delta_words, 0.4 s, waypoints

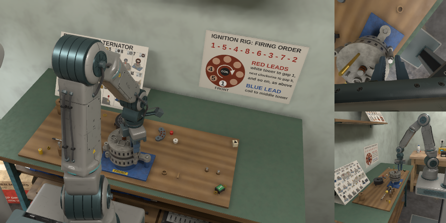R -73 924 839, 1 100 0, 40 0 -92, 19. Base. Camera 1087, 3 67 74, 100 -4 0

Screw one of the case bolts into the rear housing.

R right 0 ccw 51 B500500500
